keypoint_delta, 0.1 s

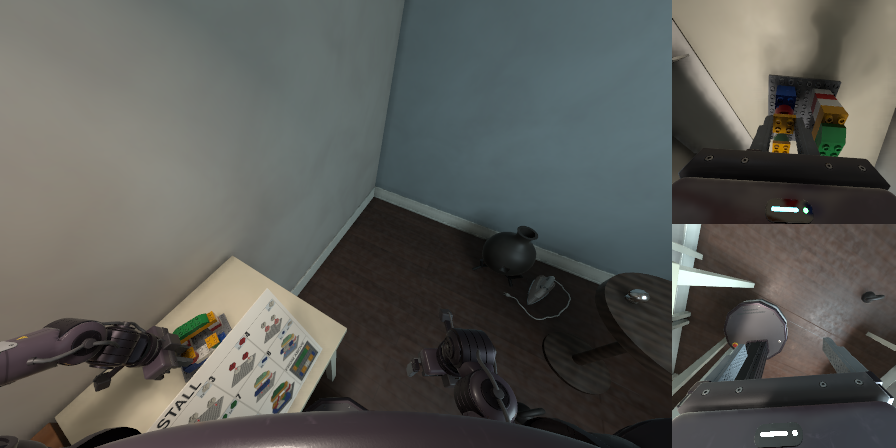R 249 688 116, 0 100 0, 100 0 2, 110. L -415 721 157, 17 98 13, -62 0 78, 31. Base. Camera 806, 0 75 67, 100 0 0

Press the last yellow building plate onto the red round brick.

R500500500500500500500500500 L500506500506500491492500508 B500500500
